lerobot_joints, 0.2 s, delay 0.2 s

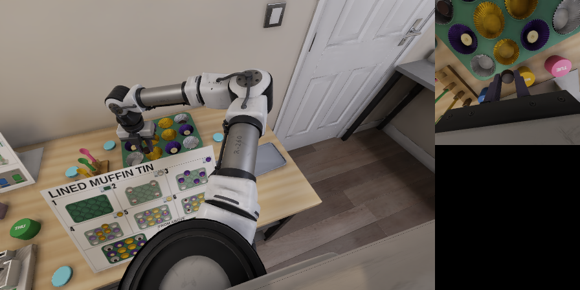R joints 37 99 -101 105 -84 77 -102, 716 122 112, 0 -1 -100, -19 -98 1, 27. Torso joints 684. Base. Head -16 52. Camera 242 -21 668, 59 -17 -79, -28 -96 0
{"j1.pos": 36.8, "j2.pos": 99.3, "j3.pos": -101.5, "j4.pos": 105.1, "j5.pos": -83.7, "j6.pos": 77.0, "j7.pos": -102.3, "grip.pos": 25, "t1.pos": 683.8, "forward.pos": 0.0, "left.pos": 0.0, "turn_left.pos": 0.0, "pan.pos": -16.1, "tilt.pos": 52.0}

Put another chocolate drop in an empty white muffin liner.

{"j1.pos": 26.9, "j2.pos": 95.1, "j3.pos": -104.5, "j4.pos": 96.0, "j5.pos": -86.4, "j6.pos": 75.2, "j7.pos": -101.0, "grip.pos": 23, "t1.pos": 683.8, "forward.pos": 0.0, "left.pos": -0.2, "turn_left.pos": 0.0, "pan.pos": -16.0, "tilt.pos": 52.1}
